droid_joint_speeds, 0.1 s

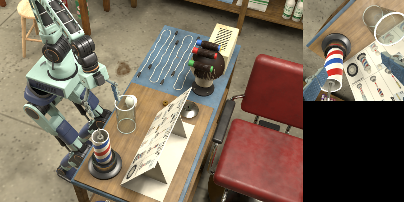R joints -2 -8 -32 119 -4 48 -2, 387 -222 273, 29 -15 -94, 44 90 -1, 118. Torso joints 303. Base. Camera 900 -1014 1446, -23 59 -77, 93 38 1

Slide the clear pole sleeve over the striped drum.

[-0.13, -0.14, 0.47, 0.35, -0.23, -0.24, 0.62, 0.14, 0.000, 0.000, 0.000, 0.00]
